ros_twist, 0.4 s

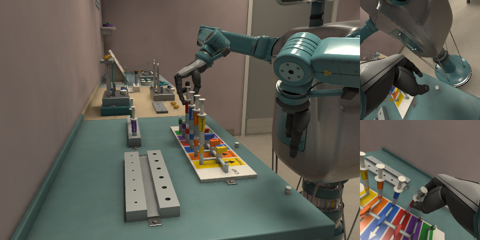R 459 -60 153, 2 27 -96, 99 9 5, 3, tips 16 34 124, 17 58 126, 6 45 62. L 268 273 113, 0 0 -100, 41 91 0, 16, tips 15 -25 125, 16 -69 125, 6 -43 74. Base. Camera 573 833 335, -10 -96 -26, -99 10 0

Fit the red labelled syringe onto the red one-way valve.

right_twist: {linear: {x: -0.001, y: -0.001, z: -0.008}, angular: {x: 0.00, y: 0.00, z: 0.00}}
right_gripper: {position: 0.000}
right_thumb: {thumb_x: 0.004, thumb_y: 0.007, thumb_z: -0.003}
right_index: {index_x: 0.003, index_y: -0.005, index_z: -0.005}
right_middle: {middle_x: 0.000, middle_y: 0.000, middle_z: 0.000}
left_twist: {linear: {x: 0.000, y: 0.000, z: 0.000}, angular: {x: 0.00, y: 0.00, z: 0.00}}
left_gripper: {position: 0.016}
left_thumb: {thumb_x: 0.000, thumb_y: 0.000, thumb_z: 0.000}
left_index: {index_x: 0.000, index_y: 0.000, index_z: 0.000}
left_middle: {middle_x: 0.000, middle_y: 0.000, middle_z: 0.000}
cmd_vel: {linear: {x: 0.000, y: 0.000}, angular: {z: 0.000}}
